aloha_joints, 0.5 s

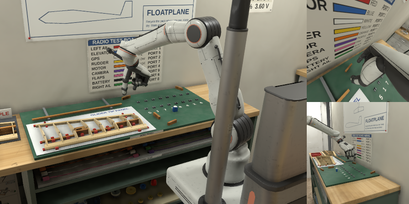R joints -17 21 94 -61 60 93, 730 89 81, 23 13 -96, 47 -88 0, 40, tips 21 24 177, 21 109 178, 9 62 106, -14 57 94, -30 55 84. Torso joints 427. Camera -654 720 669, 80 -45 -40, -47 -88 4
[-0.299, 0.375, 1.647, -1.058, 1.043, 1.623, 0.29, 0.021, 0.024, 0.177, 0.021, 0.109, 0.178, 0.009, 0.062, 0.106, -0.014, 0.057, 0.094, -0.030, 0.055, 0.084, 0.427]

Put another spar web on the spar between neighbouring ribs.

[-0.329, 0.576, 1.394, -1.112, 1.308, 1.677, 0.29, 0.021, 0.024, 0.177, 0.021, 0.109, 0.178, 0.009, 0.062, 0.106, -0.014, 0.057, 0.094, -0.030, 0.055, 0.084, 0.427]
